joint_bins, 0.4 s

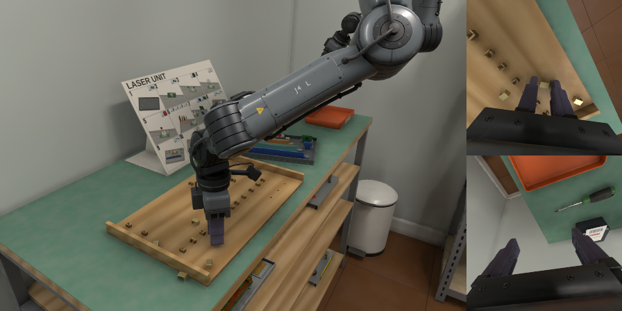R joints -9 -6 41 109 -55 -66 15, 397 -401 203, 48 -1 -88, 1 100 0, 94. L joints -26 20 38 74 -53 -50 67, 148 557 28, 0 0 -100, -78 62 0, 26. Torso joints 728. Base. Camera -256 975 499, 58 -69 -44, -76 -64 0

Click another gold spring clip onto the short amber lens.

128 128 128 128 128 128 128 255 128 128 128 128 128 128 128 0 128 128 128 128
